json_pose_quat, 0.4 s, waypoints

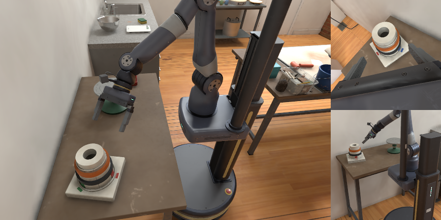R 486 237 207, 41 59 -70, 82 -57 0, 110. Base. Camera 357 750 700, -11 -75 -65, -99 12 3
{"arm": {"position": [0.486, 0.237, 0.207], "rotation": [0.183, -0.815, -0.428, -0.345], "gripper": 0.110}, "base": [0.000, 0.000, 0.000]}

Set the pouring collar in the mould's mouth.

{"done": true}
